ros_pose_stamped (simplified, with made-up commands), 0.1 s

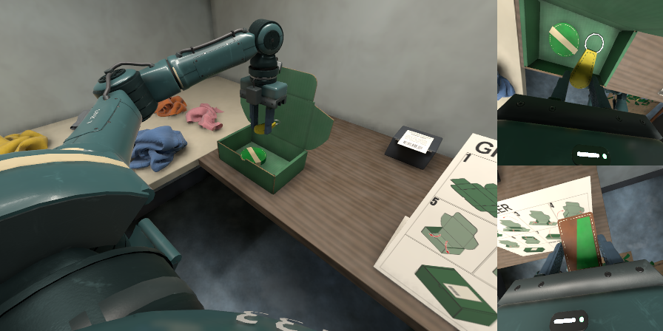R 393 -382 307, 45 -3 -89, -8 -100 0, 63. L 491 369 161, -1 -1 -100, 2 -100 1, 36. Base. Head 42 40. Camera 93 57 447, 57 51 -64, 67 -74 0
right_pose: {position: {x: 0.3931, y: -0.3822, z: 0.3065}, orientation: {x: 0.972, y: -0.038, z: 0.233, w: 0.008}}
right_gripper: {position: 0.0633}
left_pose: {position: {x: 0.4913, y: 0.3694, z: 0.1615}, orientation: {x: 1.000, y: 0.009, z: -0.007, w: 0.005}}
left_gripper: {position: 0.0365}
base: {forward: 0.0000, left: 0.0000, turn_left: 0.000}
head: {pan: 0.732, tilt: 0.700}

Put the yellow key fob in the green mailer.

right_pose: {position: {x: 0.3931, y: -0.3819, z: 0.3069}, orientation: {x: 0.972, y: -0.038, z: 0.233, w: 0.008}}
right_gripper: {position: 0.0606}
left_pose: {position: {x: 0.4911, y: 0.3693, z: 0.1616}, orientation: {x: 1.000, y: 0.009, z: -0.007, w: 0.005}}
left_gripper: {position: 0.0305}
base: {forward: -0.0009, left: 0.0347, turn_left: 0.006}
head: {pan: 0.730, tilt: 0.700}
